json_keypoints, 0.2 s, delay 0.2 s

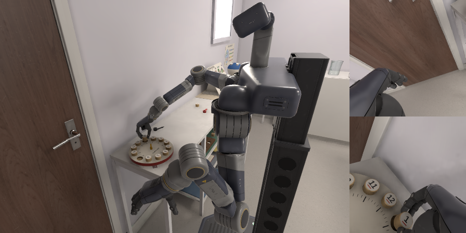R 608 -36 853, 0 0 -100, 98 20 0, 23, tips 15 26 124, 24 64 126, 6 65 125, -10 43 56, -22 42 51. L 252 426 930, 0 0 -100, -98 -20 0, 96, tips 15 12 123, 21 -106 124, 4 -106 125, -13 -107 122, -28 -104 102. Base. Camera 11 767 1430, 40 -82 -42, -91 -42 -4
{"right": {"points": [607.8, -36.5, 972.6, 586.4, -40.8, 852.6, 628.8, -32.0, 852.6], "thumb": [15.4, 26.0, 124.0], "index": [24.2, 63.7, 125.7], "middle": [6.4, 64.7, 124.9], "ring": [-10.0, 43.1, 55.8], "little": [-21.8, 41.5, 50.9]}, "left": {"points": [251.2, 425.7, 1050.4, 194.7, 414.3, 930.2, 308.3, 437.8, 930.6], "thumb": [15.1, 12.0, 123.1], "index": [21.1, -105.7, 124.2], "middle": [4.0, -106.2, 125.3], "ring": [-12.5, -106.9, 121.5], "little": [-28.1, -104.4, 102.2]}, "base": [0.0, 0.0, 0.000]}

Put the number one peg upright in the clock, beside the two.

{"right": {"points": [608.8, -39.4, 963.5, 594.2, -37.9, 843.5, 622.3, -33.2, 843.5], "thumb": [19.9, 59.6, 110.2], "index": [20.7, 45.5, 118.7], "middle": [5.7, 48.8, 117.9], "ring": [-10.2, 43.4, 55.6], "little": [-21.3, 41.1, 50.8]}, "left": {"points": [251.2, 425.9, 1050.3, 194.7, 414.5, 930.2, 308.3, 438.0, 930.5]}, "base": [0.0, -0.2, 0.000]}
